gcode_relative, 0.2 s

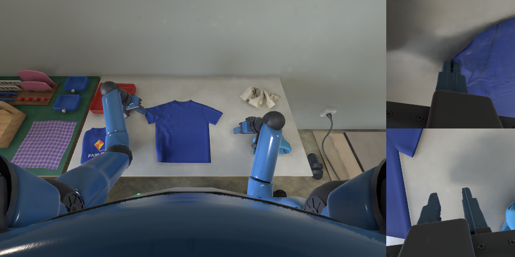R 454 -229 79, 28 28 -92, 12 -96 -26, 35. L 594 282 42, 12 -38 -92, -3 -92 38, 2. Base. Camera 95 1 784, 47 0 -88, 1 -100 0

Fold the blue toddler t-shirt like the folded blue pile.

T2 G91 G1 X0.3 Y-10.3 Z17.6 A4.6 B-0.5 C0.5 S0.0
